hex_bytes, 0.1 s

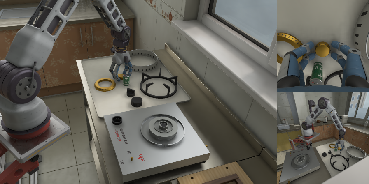R -71 756 1176, 0 100 0, 77 0 64, 46, tips 18 -31 146, 18 31 146, -18 31 146, -18 -31 146. Base. Camera 775, 2 59 81, 100 -3 0

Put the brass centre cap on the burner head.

800800800800800800B5480081A8008007E77FF8007ED80080081A800800800800
